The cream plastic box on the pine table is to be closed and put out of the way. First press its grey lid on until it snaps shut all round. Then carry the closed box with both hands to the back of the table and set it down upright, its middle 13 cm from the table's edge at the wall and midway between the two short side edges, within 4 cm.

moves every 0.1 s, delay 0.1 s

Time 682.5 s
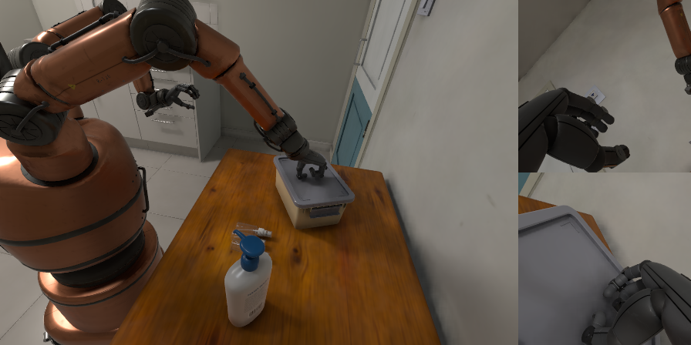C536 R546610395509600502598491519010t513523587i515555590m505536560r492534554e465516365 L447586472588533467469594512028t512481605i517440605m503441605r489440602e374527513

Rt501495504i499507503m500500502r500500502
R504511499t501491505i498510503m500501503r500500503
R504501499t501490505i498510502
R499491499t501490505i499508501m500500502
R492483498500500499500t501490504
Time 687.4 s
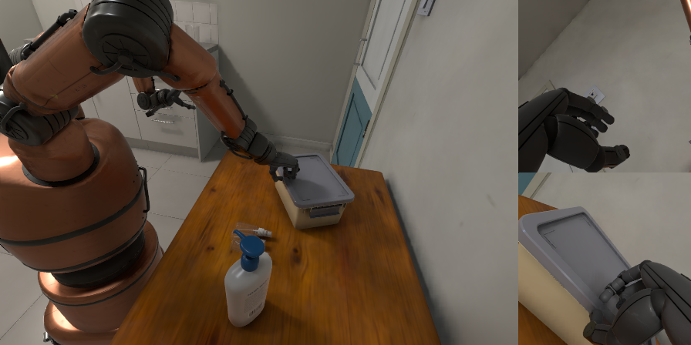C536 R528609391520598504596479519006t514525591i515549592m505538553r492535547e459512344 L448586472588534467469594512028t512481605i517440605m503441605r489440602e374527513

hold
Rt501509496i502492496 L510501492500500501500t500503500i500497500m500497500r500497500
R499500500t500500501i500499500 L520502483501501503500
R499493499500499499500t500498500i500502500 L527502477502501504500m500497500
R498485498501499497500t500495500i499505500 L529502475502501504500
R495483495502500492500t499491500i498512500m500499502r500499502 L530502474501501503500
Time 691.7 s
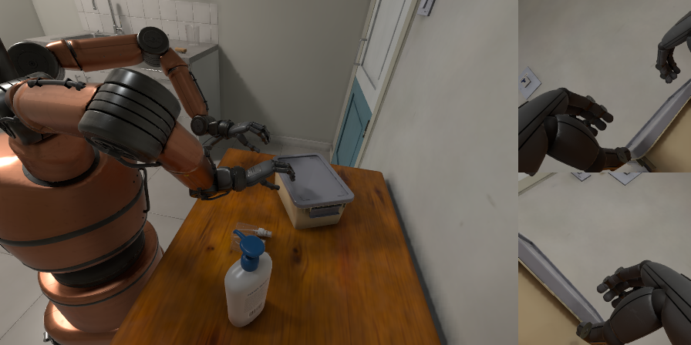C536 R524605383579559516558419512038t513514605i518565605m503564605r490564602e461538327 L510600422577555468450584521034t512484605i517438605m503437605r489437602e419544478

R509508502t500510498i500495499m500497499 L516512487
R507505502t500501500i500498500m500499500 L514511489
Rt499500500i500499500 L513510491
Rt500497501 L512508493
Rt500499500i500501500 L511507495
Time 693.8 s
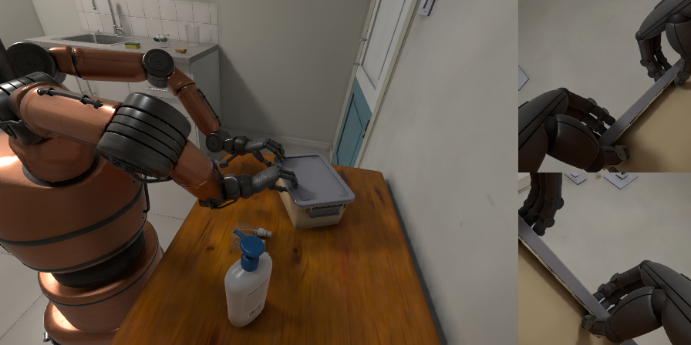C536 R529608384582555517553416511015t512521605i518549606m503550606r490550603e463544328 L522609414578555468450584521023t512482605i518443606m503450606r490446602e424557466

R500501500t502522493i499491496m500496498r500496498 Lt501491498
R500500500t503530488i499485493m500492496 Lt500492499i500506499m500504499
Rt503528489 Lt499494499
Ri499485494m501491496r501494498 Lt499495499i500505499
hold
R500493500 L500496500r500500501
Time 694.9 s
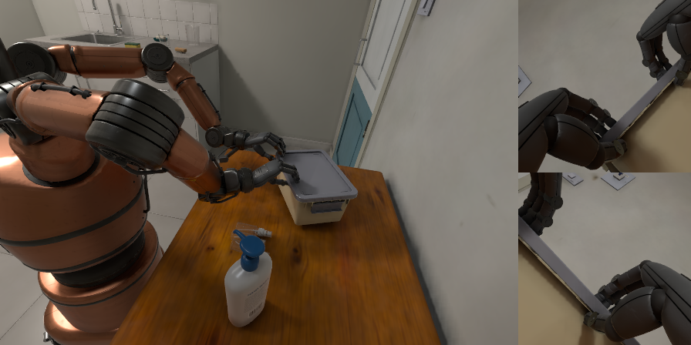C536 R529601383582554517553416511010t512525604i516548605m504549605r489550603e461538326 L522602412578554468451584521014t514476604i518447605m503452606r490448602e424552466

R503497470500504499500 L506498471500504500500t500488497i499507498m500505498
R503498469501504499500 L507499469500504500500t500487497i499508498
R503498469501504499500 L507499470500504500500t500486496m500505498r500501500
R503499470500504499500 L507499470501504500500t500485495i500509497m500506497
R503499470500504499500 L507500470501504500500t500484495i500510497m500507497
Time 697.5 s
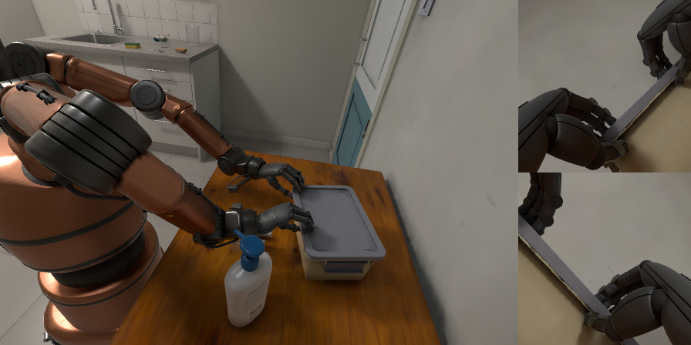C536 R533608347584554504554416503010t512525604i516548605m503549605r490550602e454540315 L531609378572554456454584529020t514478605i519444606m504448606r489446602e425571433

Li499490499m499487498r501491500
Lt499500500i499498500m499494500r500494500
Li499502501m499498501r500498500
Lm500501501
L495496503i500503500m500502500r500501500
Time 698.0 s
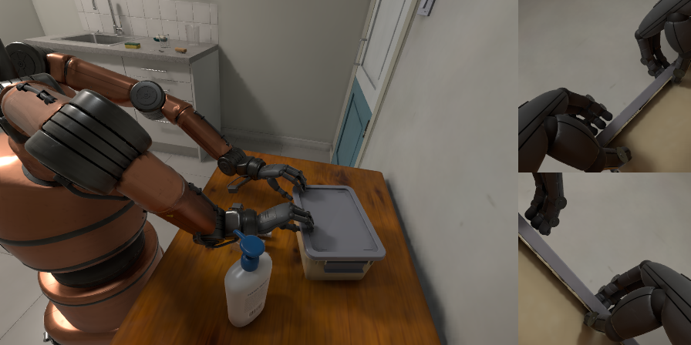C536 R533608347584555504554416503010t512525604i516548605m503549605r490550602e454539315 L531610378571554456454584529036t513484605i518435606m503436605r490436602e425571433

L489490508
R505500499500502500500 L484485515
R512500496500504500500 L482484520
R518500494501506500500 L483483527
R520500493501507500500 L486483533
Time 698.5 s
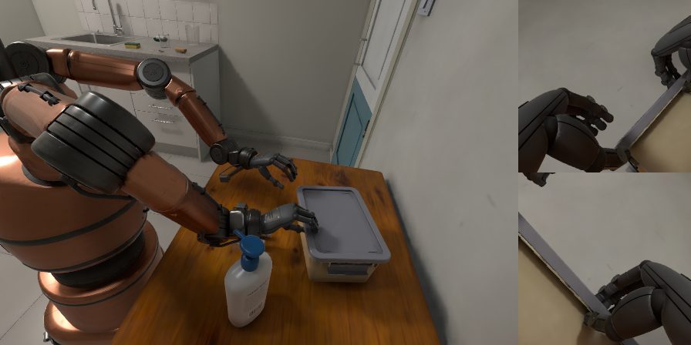C536 R536608346584555501555416501010t512525604i516548605m503549605r490550602e454540316 L524604385572554456454584529034t513484605i518438605m503437605r490437602e427559446

R521500493500507500500 L487483536
R521500492500507500500 L487483536
R521500492501507500500 L487483535
R521500492501507500500 L488483535
R520500494500506500500 L489485532
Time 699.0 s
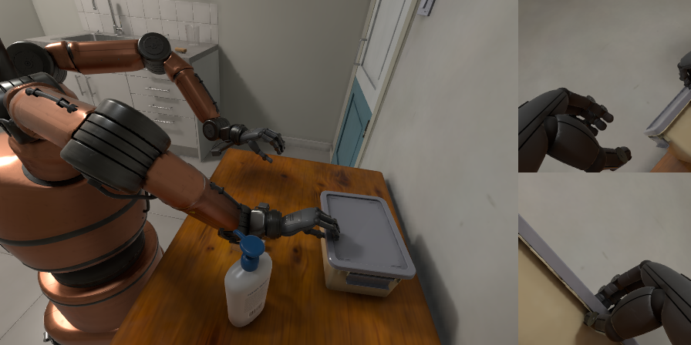C536 R548608342583555490554416493010t512525604i516548605m503549605r490550602e458543320 L516594404572555456454584529034t513484605i518438605m503437605r490437602e424545465

R519500494500506500500 L491488527
R513500496 L494492517
R505500498
hold
hold
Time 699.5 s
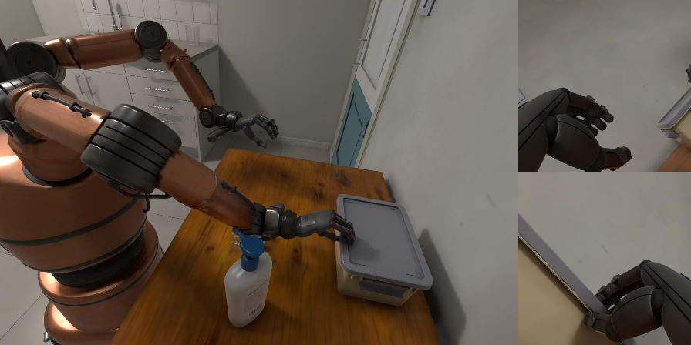C536 R554608340582555485554416490010t512525604i516548605m503549605r490550602e460546323 L513590414571555456454584529034t513484605i518438605m503437605r490437602e419539475

R500501499t504524491m500493497r500495498
Rt502511497i501494498m500497499r500498499
Rt500499500i500501500m500501500r500501500
Rt500497500i500503500m500503500r500503500
Rt500495500i499504500m500504500r500504500
R500500500t500488500i499513499m500508499r500512500
Rt500488500i500513499m500512500
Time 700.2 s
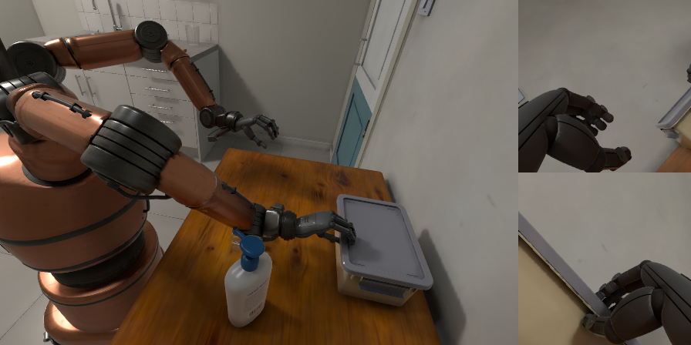C536 R554609340582555485554416490018t512522604i516553605m503553605r489554603e460546323 L513590414571555456454584529034t513484605i518438605m503437605r490437602e419539474

Rt500495500i501508500m500509500
hold
Rt500502500
Rt500502500i501499500
R494496501e497498496
R487490503
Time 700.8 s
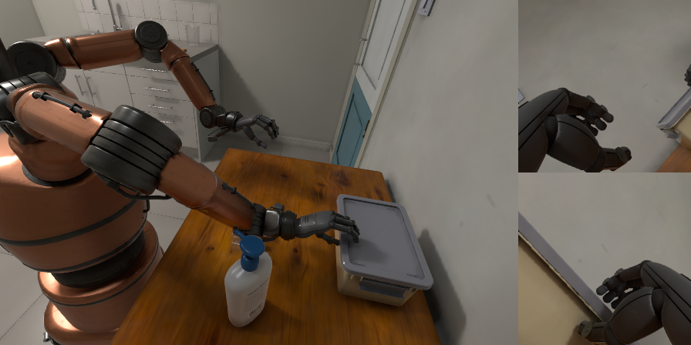C536 R554609340582555485554416490035t512515604i517563605m503563605r489564603e460546323 L513590413571555456454584529034t513484605i518438605m503437605r490437602e419539474

R480483505500500502500
R475478508500500503500
R472472511501500505500
R472466513501500508500
R472463515502500509500
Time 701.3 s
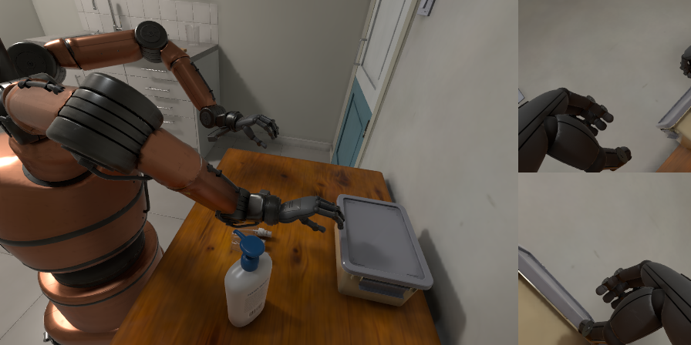C536 R543599343580558485557419489034t512516604i518562605m503563605r489564603e456533320 L513590413571555456454584529034t513484605i518438605m503437605r490437602e419539474

R472464515502500509500e478451506
R476470512501500508500
R481476509501500506500
R489485506501500504500
R496494503
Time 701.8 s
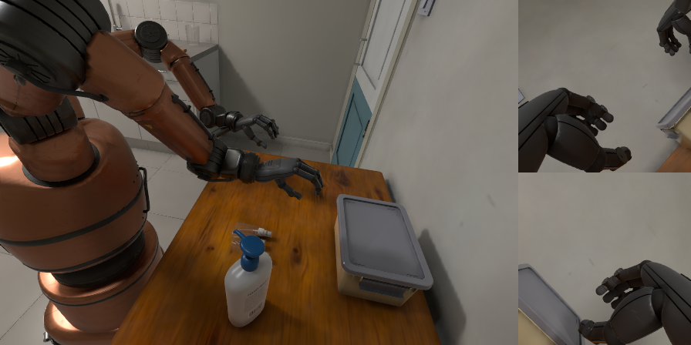C536 R530582350570570487569428487034t512516604i518562605m503563605r489564603e445509324 L513590413571555456454584529034t513484605i518438605m503437605r490437602e419539474

hold
hold
hold
hold
hold
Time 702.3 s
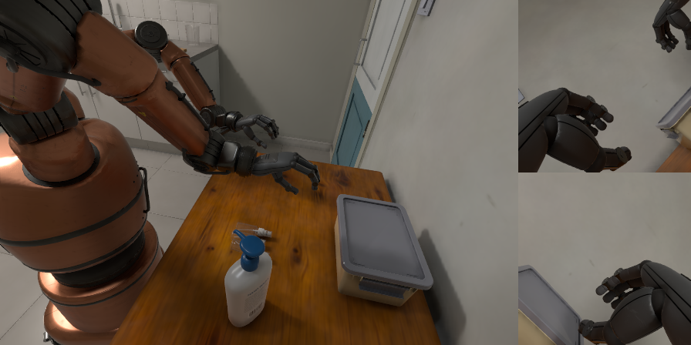C536 R529581350569571487570430487034t512516604i518562605m503563605r489564603e444507325 L513590413571555456454584529034t513484605i518438605m503437605r490437602e419539474

hold
hold
hold
hold
hold
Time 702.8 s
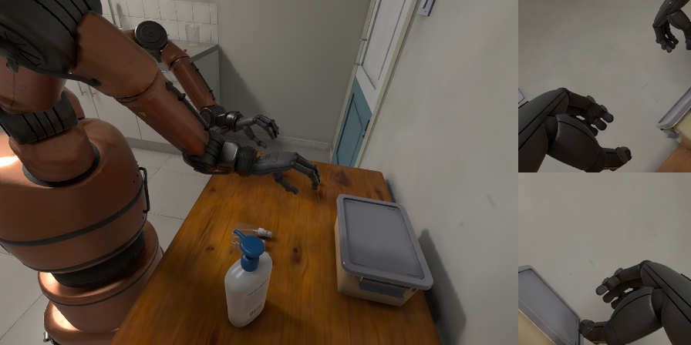C536 R529581350569571487570430487034t512516604i518562605m503563605r489564603e444507325 L513590414571555456454584529034t513484605i518438605m503437605r490437602e419539474

done
